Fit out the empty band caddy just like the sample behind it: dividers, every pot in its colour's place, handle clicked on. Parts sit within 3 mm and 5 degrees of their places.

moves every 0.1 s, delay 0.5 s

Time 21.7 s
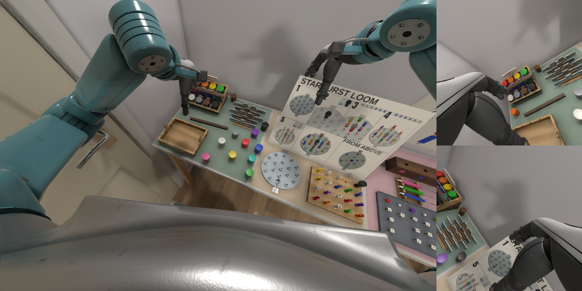C560 R567568337500600500511500599096t515488623i521606624m504606625e617551272 L478576335500600500489500401096t515512623i521394624m504394625e414568302

hold
B500495495
B500483481
B500468464
B500456450
B500448442
B499445439
B499448442
B500457452
B500471466
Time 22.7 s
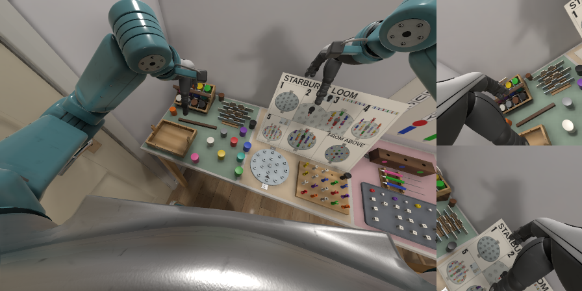C560 R567568337500600500511500599096t515488623i521606624m504606625e617551272 L478576335500600500489500401096t515512623i521394624m504394625e415568302

B500487484
hold
hold
hold
hold
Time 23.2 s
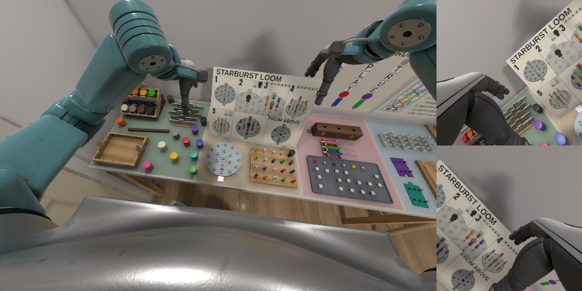C560 R566568337499600500511500599096t515488623i521606624m504606625e616551272 L477576335499600500489500401096t515512623i521394624m504394625e413568303

hold
hold
hold
R500504500e498507501 L500504500e500503501
R500512501e496520504 L500511500e499510502
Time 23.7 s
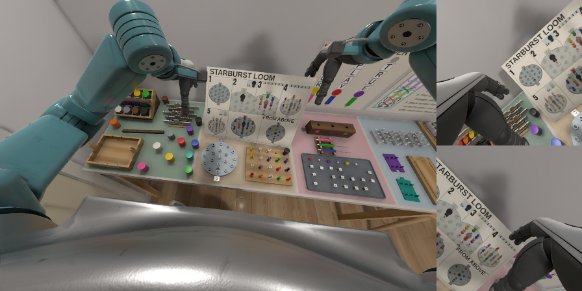C560 R567568337500600500511500599096t515488623i521606624m504606625e617551272 L478576335500600500489500401096t515512623i521394624m504394625e414568302

R500520501e495532506 L500520501e498517504
R500525501e495537506 L500525502e497520505
R500528500e496537505 L500527501e495520505
R500525500e496534505 L500525500e495518505
R500521500e496531506 L500521499e497516506
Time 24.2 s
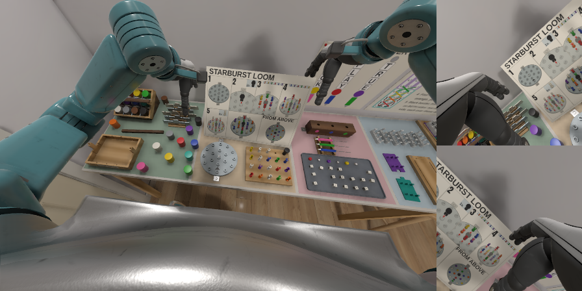C560 R567569337500600500511500599096t515488623i521606624m504606625e616553273 L478577334500600500489500401096t515512623i521394624m504394625e414568302

R500515500e495527508 L500515499e499514508
R500507499e495520508 Le500508508
Re496509505
hold
hold
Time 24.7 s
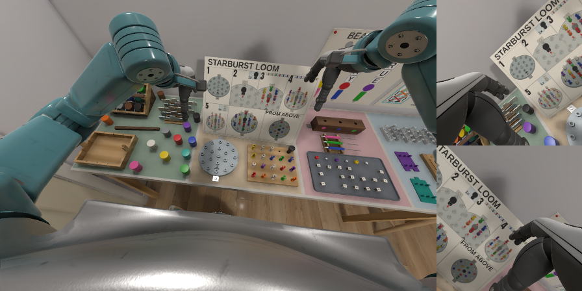C560 R566570333500600500511500599096t515488623i521606624m504606625e614560271 L477578330500600500489500401096t515512623i521394624m504394625e411566301

hold
L498499502t500499500i500501500m500502500
L497498504t500493501i500507501m500507500e494493501
L494500507t500489501i500512501m500512500e487488500
L491504511t500485501i500514501m500512500e483487497
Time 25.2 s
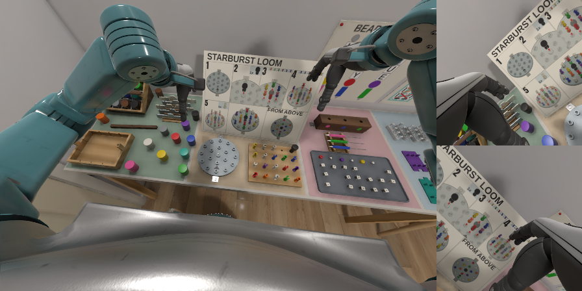C560 R566568331500600500511500599096t515488623i521606624m504606625e612562272 L477576329500600500489500401096t515512623i521394624m504394625e411564302

L488508515t500487500i500512500m500512500e481489494
L487511516t500488500i500511500m500512500e482494492
L486512518t500487500i500511500m500512500
L486513519t500487500i500512500m500512500
L485514519t500489500i500512500m500512500
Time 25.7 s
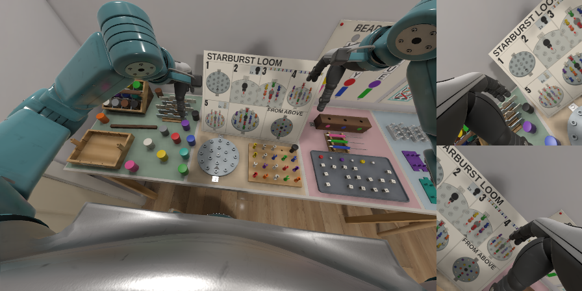C560 R566568331500600500511500599096t515488623i521606624m504606625e612562272 L475576332500600500489500401079t515500624i521407626m504405625e406560301

L485515518t500491500i500513500m500512500
L485514518t500491500i500513500m500512500
L486515518t500490500i500506500m500511500
L486515519t500491500i500505500m500505500
L486515518t500496500m500504500e496507493
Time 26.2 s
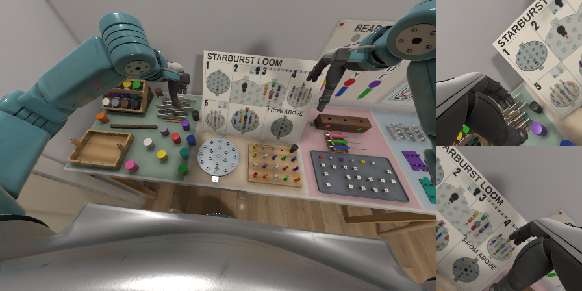C560 R566568331500600500511500599096t515488623i521606624m504606625e612562272 L467583341500600500489500401041t515481624i521426626m504424625e399560296

L485515518t500500499i500503499
L486515518t500496498i500505498m500503499
L486515518t500498500i500501500m500501500
L486515518i500499501
L487515517m500499500
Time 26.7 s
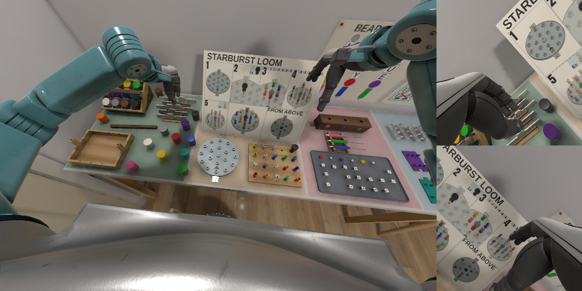C560 R566568331500600500511500599096t515488623i521606624m504606625e612562272 L459591351500600500489500401015t515469625i521438626m504438626e395562292

L487515517i500499500
L487516516
L488517516
L489516515
L489516514
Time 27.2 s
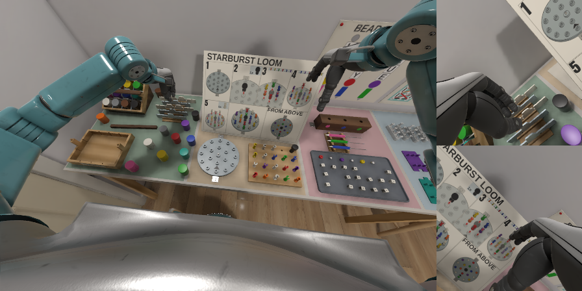C560 R566568331500600500511500599096t515488623i521606624m504606625e612562272 L452599361500600500489500401012t515467624i521440626m504440625e393564290

L490517513
L491518511
L492516509
L495514507
L497511504
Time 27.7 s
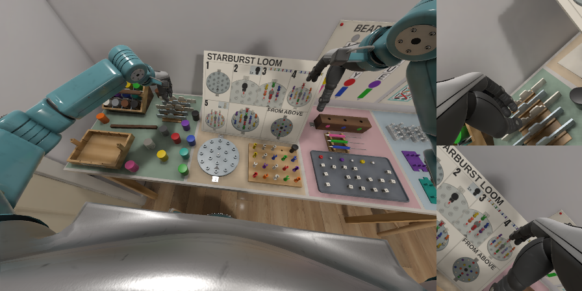C560 R566568331500600500511500599096t515488623i521606624m504606625e612562272 L445608369500600500489500401012t515467624i521439625m504439625e394566290

L499508501
L500504500
hold
hold
hold
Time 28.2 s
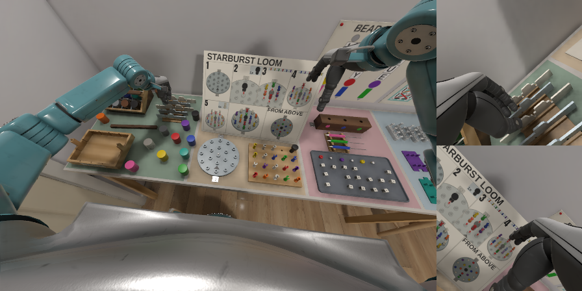C560 R566568331500600500511500599096t515488623i521606624m504606625e612562272 L442616374500600500489500401012t515467624i521439625m504439625e396568290

hold
hold
L499500500
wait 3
L501506501
L501511501
L501514501
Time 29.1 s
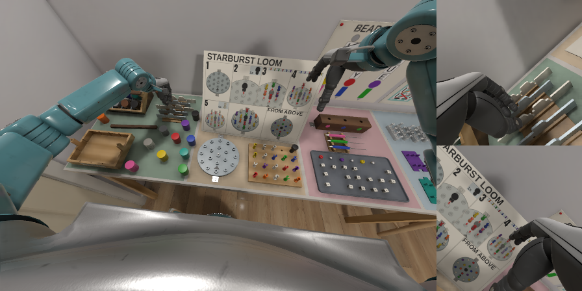C560 R566568331500600500511500599096t515488623i521606624m504606625e612562272 L441617374500600500489500401012t515467624i521439625m504439625e396569290

L501512501t500497500i500503500m500502500
L500508500t500495500i500505500m500505500
L500504500i500505500
Lt500495500i500506500m500505500
Lt500496500i500506500m500505500
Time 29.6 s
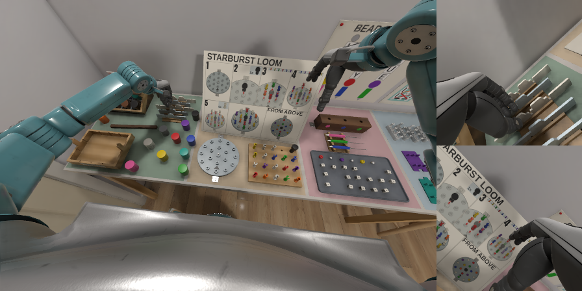C560 R566568331500600500511500599096t515488623i521606624m504606625e612562272 L442621374500600500489500401012t515467624i521439625m504439625e397570290

Lm500505500
Lt500497498i500503498m500500499
L500499500t500492497i499504498m500500499
L500491500m500500499
L499480499t500494498
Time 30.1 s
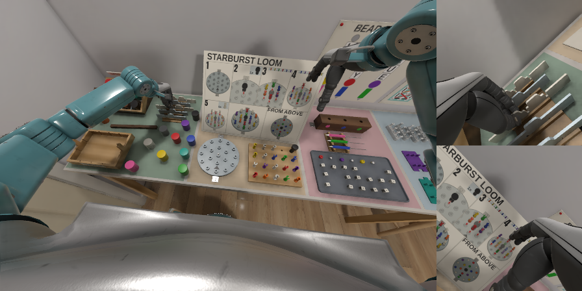C560 R566568331500600500511500599096t515488623i521606624m504606625e612562272 L442623374500600500489500401001t515461625i521446626m504446626e398571290

L494469493t501496499i500504499
L488462486i500503499e478481493
L478469475t501497499
L471481466500500500500i500502499
L466491460t500497499m500501500
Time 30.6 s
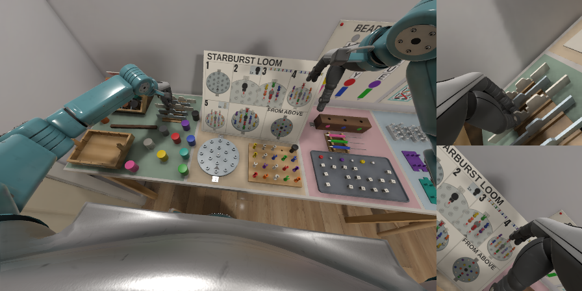C560 R566568331500600500511500599096t515488623i521606624m504606625e612562272 L442619374500600500489500401000t515461624i521447626m504445625e397570290

L464497458500501500500
L464501458501501499500t500498499
L463503458
L461504460500500500500
L459504464500500500500m500500499
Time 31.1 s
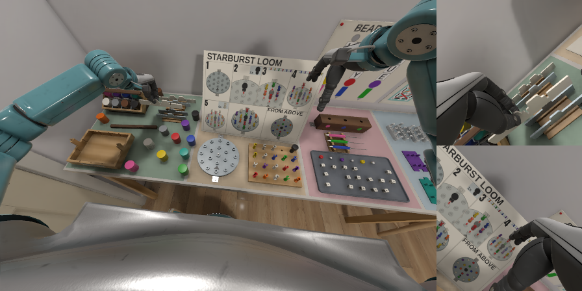C560 R566568331500600500511500599096t515488623i521606624m504606625e612562272 L429605360500600501489501401000t515461624i521446626m504445625e381560278

L456504468
L457503474501500500500
L478501487
L498500497
L490502496
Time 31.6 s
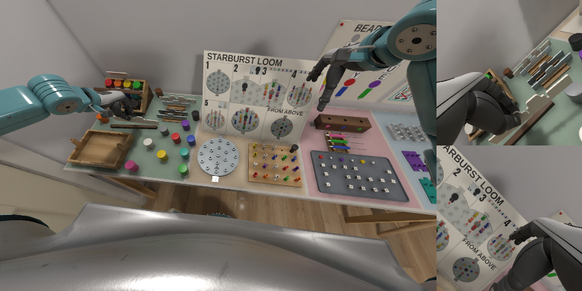C560 R566568331500600500511500599096t515488623i521606624m504606625e612562272 L409607338500600503488503401001t515462624i521447626m504446625e366540254

L469504490500499500500
L457506486
L456507486501500499500
L467510490
L480511494501500500500
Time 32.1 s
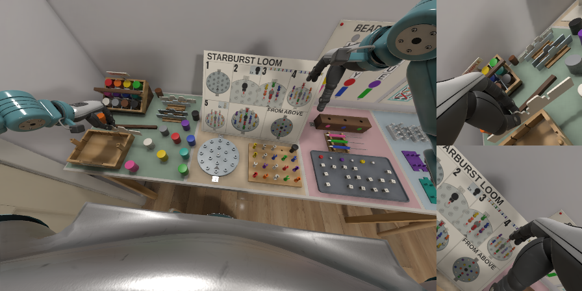C560 R566568331500600500511500599096t515488623i521606624m504606625e612562272 L397607331500600504488504401001t515462624i521447626m504445625e365527246

L491508497
hold
hold
hold
L501501500500499500500
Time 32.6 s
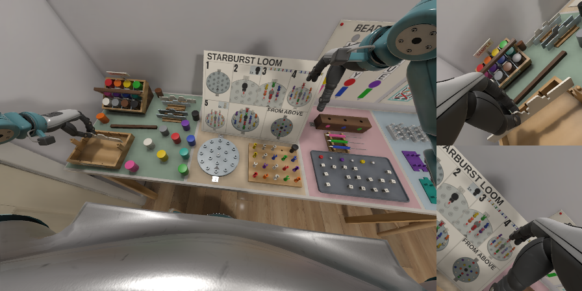C560 R566568331500600500511500599096t515488623i521606624m504606625e612562272 L378612325501600506489506401001t515462624i521447626m504445625e366519244

L501502500501498500500
L501502501501497500500
L501502501501497500500
L501503501501498500500
L500503501
L500503500500499501500
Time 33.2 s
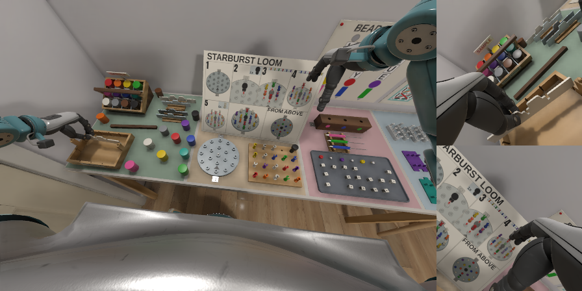C560 R566568331500600500511500599096t515488623i521606624m504606625e612562272 L378613324501600506490506401001t515462624i521447626m504445625e365521243

L500503500500500501500
L501503500
L500504500
L500504500
L501503500
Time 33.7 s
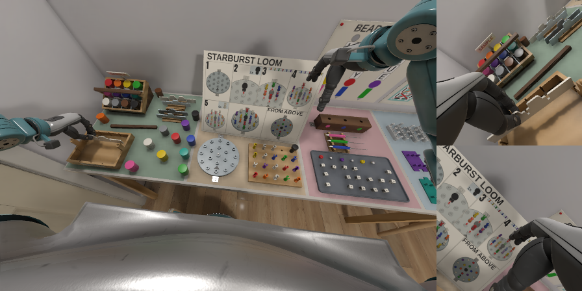C560 R566568331500600500511500599096t515488623i521606624m504606625e612562272 L378614325500600508494508400001t515462624i521447626m504445625e365524242

L502503500
L501503500500500499500
L499503500500500498500
L498504500500500497500
L499504500
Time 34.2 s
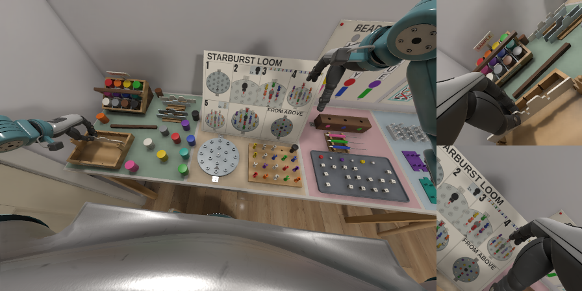C560 R566568331500600500511500599096t515488623i521606624m504606625e612562272 L378616325500600508493508401001t515462624i521447626m504445625e365525242

hold
hold
hold
L499503500500500499500t501494499i500504499m500502500
L499507500500500498500i500505498
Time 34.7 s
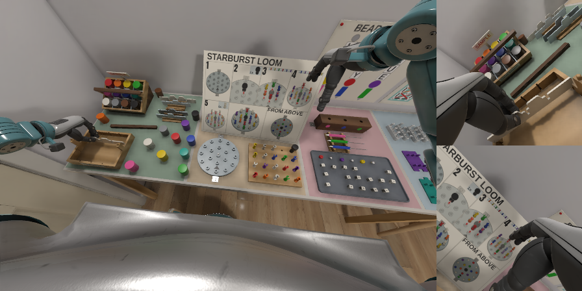C560 R566568331500600500511500599096t515488623i521606624m504606625e612562272 L378618325503600508494508400001t515462624i521447626m504445625e364526243

L500509500m500502499
L500509500t501495499i499503499m500502499
L500506501t500498500i500501500m500501500
Lt500501500i500499500m500499500
Lt500502500i500499500m500498500
Lt500502499i500498500m500497500
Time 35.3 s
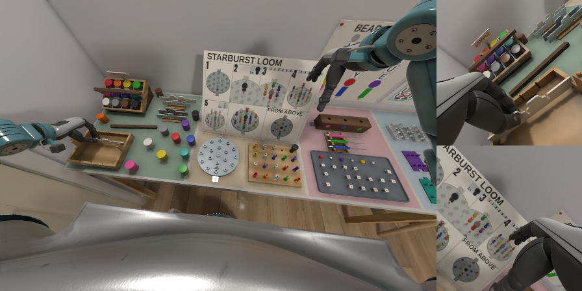C560 R566568331500600500511500599096t515488623i521606624m504606625e612562272 L378620325505600508494508400000t515461624i521447626m504445625e364528244

L500501500t500503499i500497500m500497500
Lt500504500i500494500m500496500
hold
L500498500
L500491500
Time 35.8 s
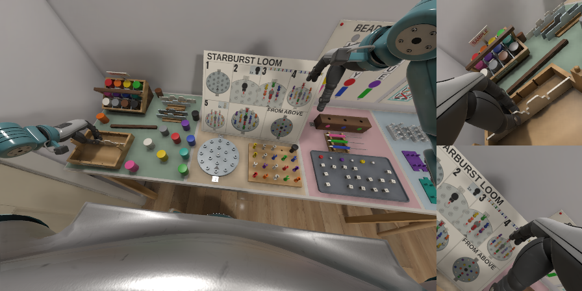C560 R566568331500600500511500599096t515488623i521606624m504606625e612562272 L378623325505600508494508401003t515463625i521446626m504444625e364529244

L503483501
L515478508499500500500
L529479515498501500500
L539485521498501501500
L542492522499501501500
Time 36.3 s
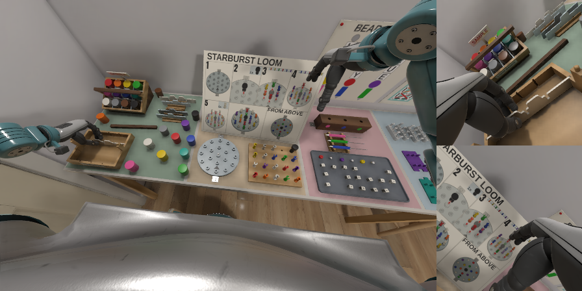C560 R566568331500600500511500599096t515488623i521606624m504606625e612562272 L378622325505600508494508401012t515466624i521440626m504440625e364528244

L532496517
L518498509
L506499504500500500500
L503500504
L517501513499501501500
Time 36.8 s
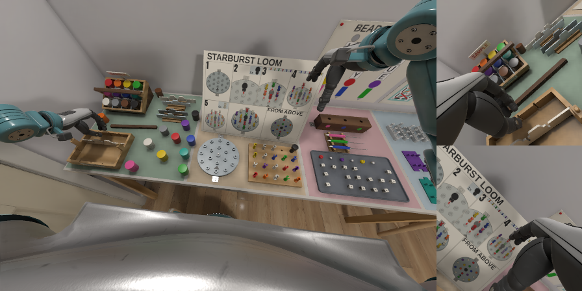C560 R566568331500600500511500599096t515488623i521606624m504606625e612562272 L391613332504600505493506400012t515467624i521439626m504440625e365531248

L533501525
L540501533499501501500
L539500536499501501500e519537539
L536500539e524531542
L534500541499500501500
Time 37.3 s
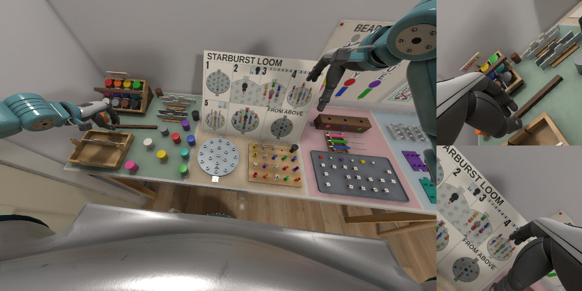C560 R566568331500600500511500599096t515488623i521606624m504606625e612562272 L399612337503600505492505400012t515467624i521439626m504440625e365538252

L533501541
L532501542500501501500
L531501542500501501500
L530502541
L528503538500500501500
